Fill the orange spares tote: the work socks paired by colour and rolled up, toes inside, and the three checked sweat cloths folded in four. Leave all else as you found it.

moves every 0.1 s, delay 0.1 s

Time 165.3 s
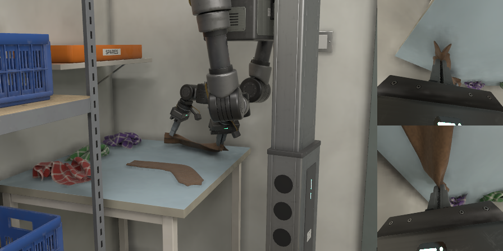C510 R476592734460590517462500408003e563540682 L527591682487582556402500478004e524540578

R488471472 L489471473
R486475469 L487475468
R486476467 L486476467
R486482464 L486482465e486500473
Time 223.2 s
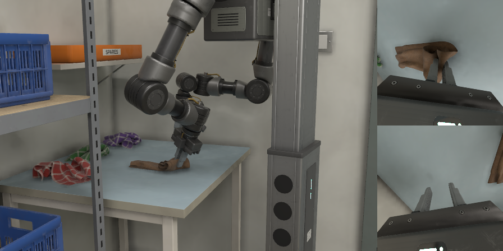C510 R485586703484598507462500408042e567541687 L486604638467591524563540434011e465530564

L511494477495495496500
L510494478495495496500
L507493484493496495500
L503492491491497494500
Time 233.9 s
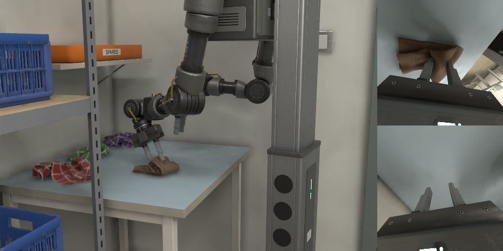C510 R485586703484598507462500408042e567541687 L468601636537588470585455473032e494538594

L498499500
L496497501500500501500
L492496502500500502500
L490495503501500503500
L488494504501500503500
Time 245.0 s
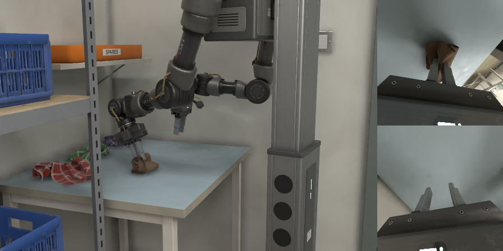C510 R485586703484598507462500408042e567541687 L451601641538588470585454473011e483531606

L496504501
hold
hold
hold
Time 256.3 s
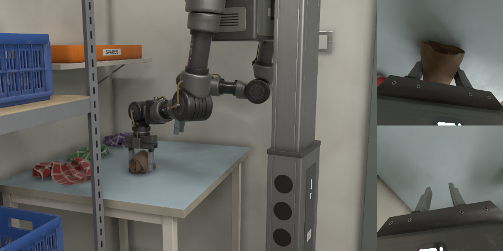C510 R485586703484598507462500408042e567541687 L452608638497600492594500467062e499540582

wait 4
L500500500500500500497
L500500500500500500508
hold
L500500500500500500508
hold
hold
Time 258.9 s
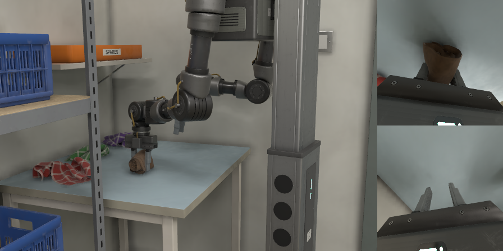C510 R485586703484598507462500408042e567541687 L452608638498600492594500467039e499540582

L500500500500500500497
hold
L500500500500500501497
hold
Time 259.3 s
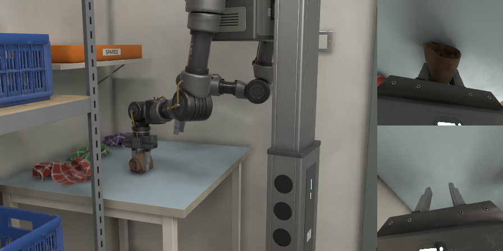C510 R485586703484598507462500408042e567541687 L452608638498600492594500467035e498540582

L500500499500500500497
hold
L500500500500500500497
hold
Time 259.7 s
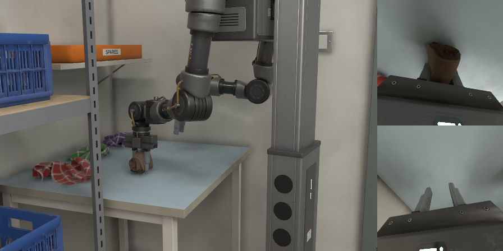C510 R485586703484598507462500408042e567541687 L452608638497600492594500467031e498540582

hold
hold
hold
hold
hold
hold
hold
hold
hold
hold
hold
L500501500
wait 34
L500492500500500500497
L500482500
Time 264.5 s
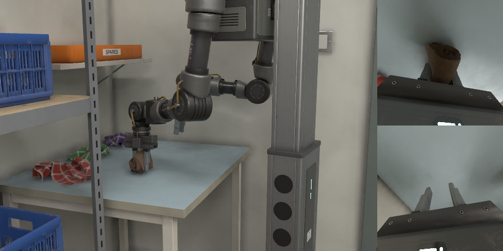C510 R485586703484598507462500408042e567541687 L452608638497600492594500467031e498540581

L499470501502502503500
L498462502504503506497
L498457503506505508500
L498457503507505509497
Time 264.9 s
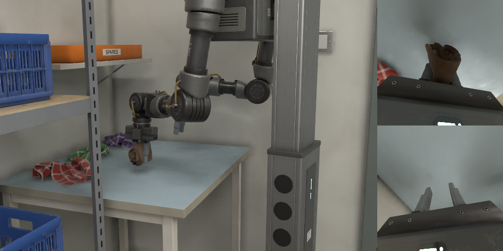C510 R485586703484598507462500408042e567541687 L451596639492600495593506465028e496540575

L498464503506505508500
L498473503504504507500
L498483503503502504497
L499490501502501503500
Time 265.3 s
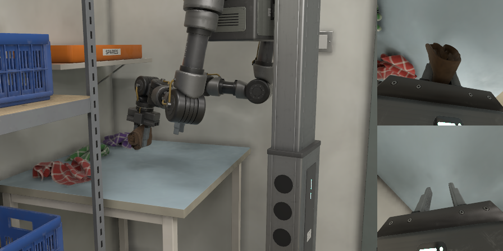C510 R485586703484598507462500408042e567541687 L451583640481598503590519460026e492539568

hold
L500498500
hold
hold
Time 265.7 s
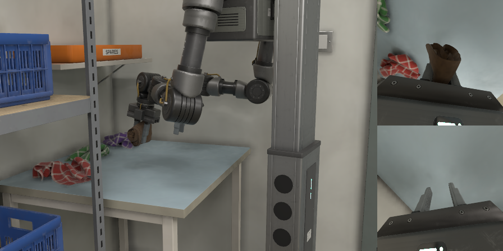C510 R485586703484598507462500408042e567541687 L450581640479598505589521460026e491539567

hold
hold
B499500501
B499500504
B498500507
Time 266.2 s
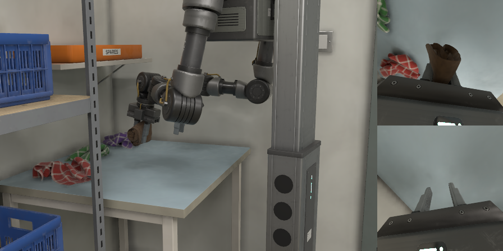C510 R485586703484598507462500407042e567541687 L450581640479598505589521460026e491539567

B496500509
B495500511
B495500514
B494500516
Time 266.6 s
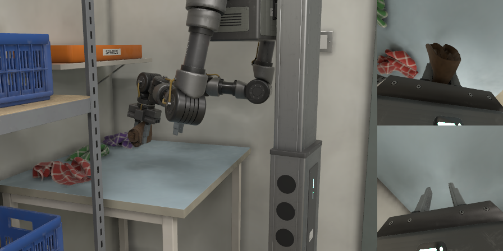C510 R484586699483598506465500406042e566541686 L451581635479598504590521463026e495539564

B493500516
B493500517
B493500517
B493500517
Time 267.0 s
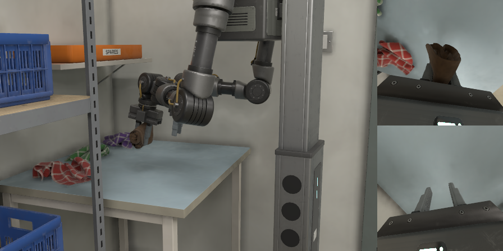C510 R483586695483598505469500405042e566541685 L453581629479598503592521467025e499539561

B494500516
B494500516
B494500515
B495500513
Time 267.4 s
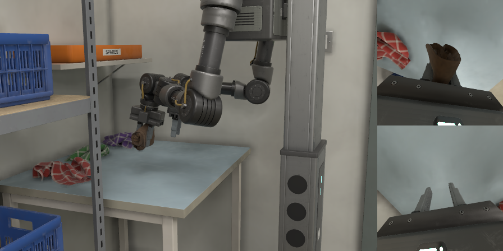C510 R481586689483598505474500403042e565541684 L455581622479598502594521472025e505539555

B496500510
B497500508
B497500505
B499500503
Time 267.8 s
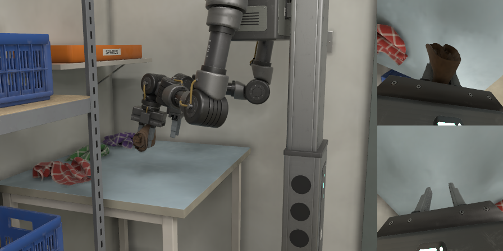C510 R481586686483598504477500403042e565541683 L457581619479598501594521474025e508539553

B497500507
L500500500 B492500521
B484499538
L502499497 B480499551
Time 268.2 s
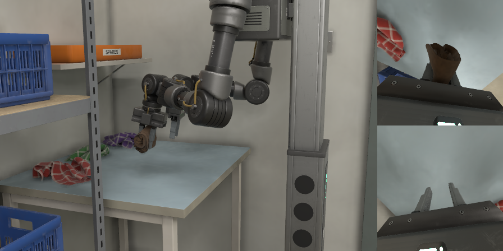C510 R480587680483598503483500402042e564541681 L459582612479598500596520479025e515539549

R502498497 B479499552
B482499543
B489500526
L498501503
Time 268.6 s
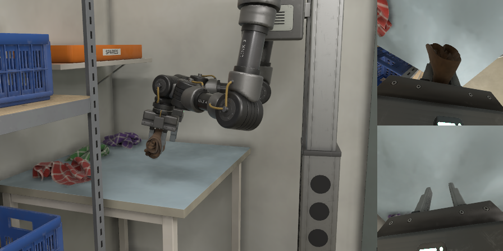C510 R480586665482598501495500400042e562541678 L469581594479598498597521492025e531539540

R498502503 L497501504
hold
hold
hold
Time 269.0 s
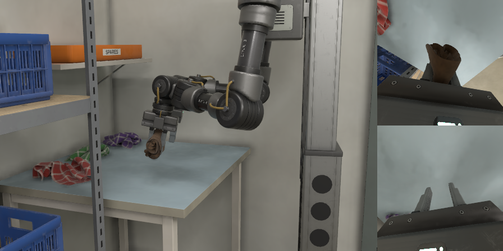C510 R479587666483598501495500400042e563541678 L468581596479598497597520491025e531539540

hold
L500500500
hold
hold
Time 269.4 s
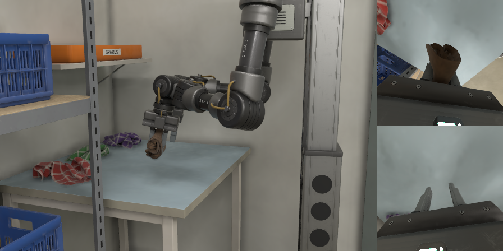C510 R480586666482598501495500400042e563541678 L468581596479598498597521491025e531539540

hold
hold
hold
hold
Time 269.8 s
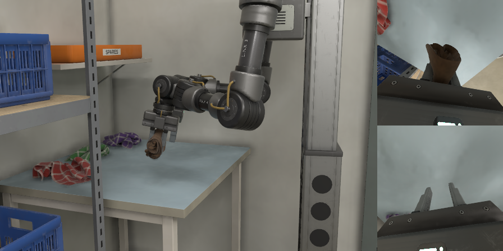C510 R480586666482598501495500400042e563541678 L468581595479598498597521491025e531539540

L494491505501501503500
L488481510501503506500
L480467517502505510500
L474459521503506512500
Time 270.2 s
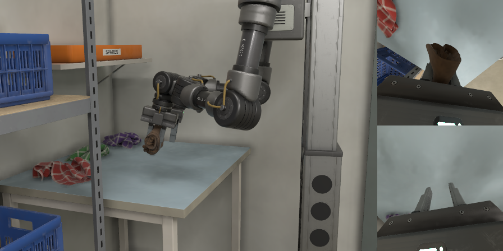C510 R480586666482598501495500400042e563541678 L464575599472596500595528488025e525538539

L471454524504507513500
L471453525504507514500
L472453525503507514500
L472452525503507515500
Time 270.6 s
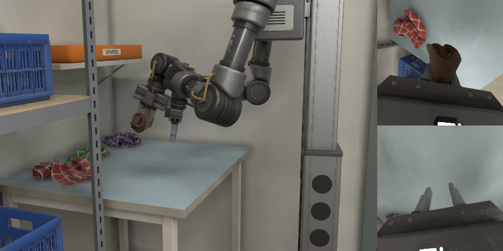C510 R480587666482598501495500400042e563541678 L453557608455589507587545481025e512534540

L472451523504507514497
L473450521505507514500
L473449520506507513500
L474449520506507513500
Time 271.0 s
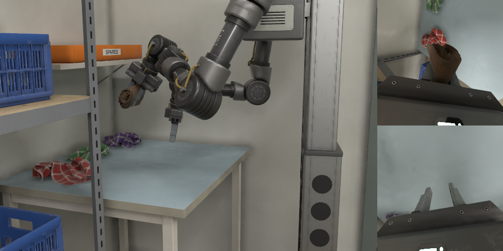C510 R480587666482598501495500400042e563541678 L442537617440578517575562477024e500529543

L474449519505507513500
L475448519505507513500
L477446516504505511500
L481447513503503508500
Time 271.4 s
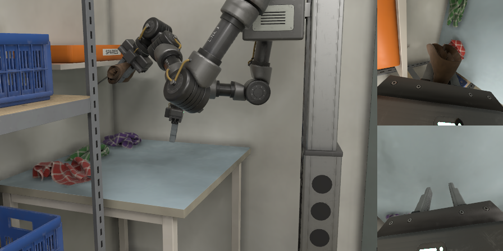C510 R480586666482598501495500400042e563541678 L433520623432568527563574475024e495526547

L484445511502501505500
L485445509
L486445509501500502500
L484447509
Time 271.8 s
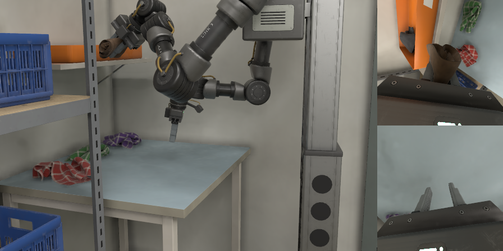C510 R480586666482598501495500400042e563541678 L427498628428563530558578476024e487520559

L474457510498500497500
L463468512496500492500
L457478515495500488500
L457483516495500486500
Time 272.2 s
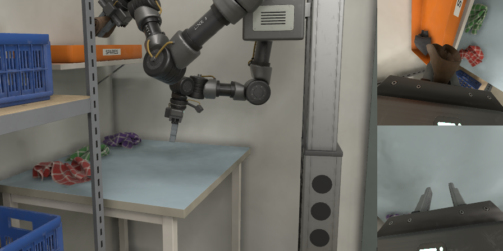C510 R480586666482598501495500400042e563541678 L413482633434570527564572473024e477505579

L463493513494500484500
L470503509493500483500
L474509507492499482500
L476509506492499482500
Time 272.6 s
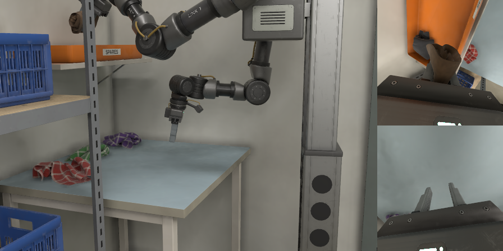C510 R480587666482598501495500400042e563541678 L402481637449583522577555468024e472492590

L480508505493500485500
L485506505495500489500
L491504503497500493497
L495502501498500496500
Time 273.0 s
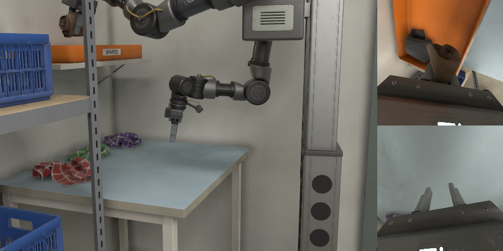C510 R480587666482598501495500400042e563541678 L394484639467593514586536464024e467474597

hold
hold
hold
hold
hold
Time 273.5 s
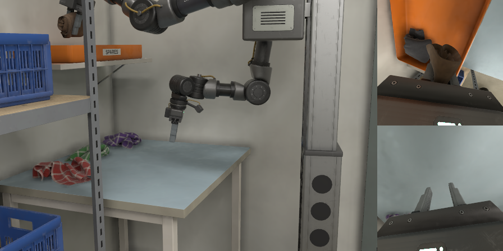C510 R480587666482598501495500400042e563541678 L394484639468594513587534464023e467473597

hold
L499507499499500496500
L498514499497500492500
L496524499495500488500
L496530500494500486500
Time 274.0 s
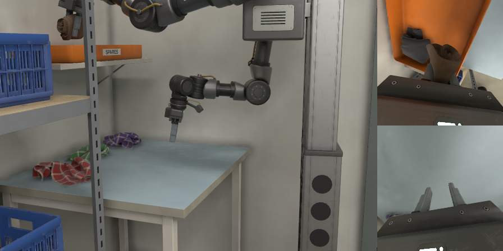C510 R480586666482598501495500400042e563541678 L393488639475596511589528463023e466468598

L498535500495500488500
L500534499497500493500
L500529498498500496500
L500522498
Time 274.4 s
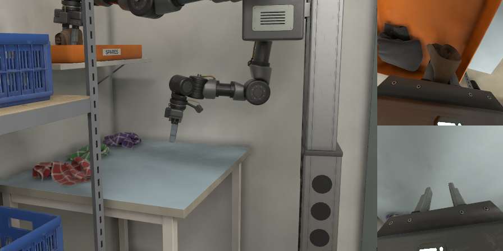C510 R480587666482598501495500400042e563541678 L392499639488599505592513462023e465461600

L499513499
L500509500500500499500
hold
hold
